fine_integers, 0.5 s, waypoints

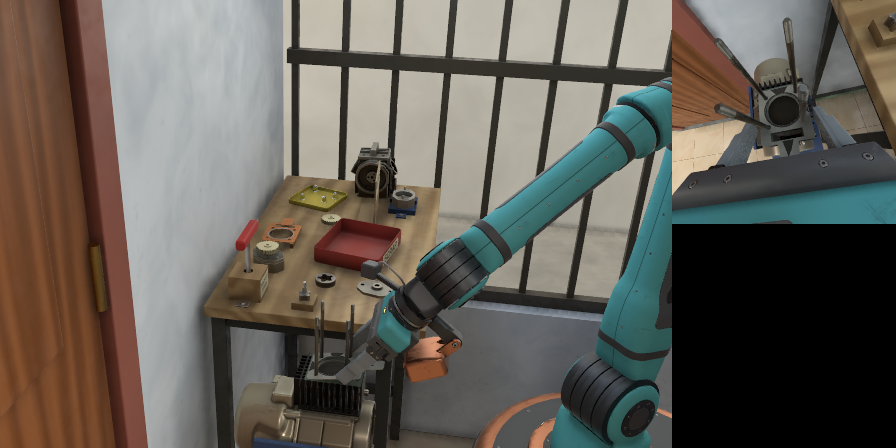R 558 157 19, 64 -10 -76, -15 -99 0, 79. Base. Camera 590 1138 712, 0 -91 -42, -100 -1 3
55753,15695,1940,28921,-2276,10702,7863,0,0,0

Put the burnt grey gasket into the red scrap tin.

58209,15239,1097,28830,-2352,10690,7863,-3,1,1
